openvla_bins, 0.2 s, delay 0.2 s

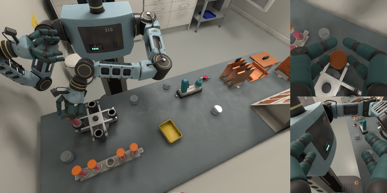R -350 -203 552, 89 -23 39, 34 90 -26, 85, tips 19 -51 131, 19 51 131, -19 51 131, -19 -51 131. L -331 76 578, -49 83 28, -74 -56 36, 7, tips 19 14 128, 19 -9 127, -19 -22 131, -19 22 131. Base. Camera 1541, 4 -57 -82

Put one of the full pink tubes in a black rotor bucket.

128 128 128 128 128 128 194 128 128 128 128 128 128 128 128 128 128 128 128 128 135 138 128 128 128 17 128 128 128 128 128 128 128 128 128 128 128 128 128 128 128
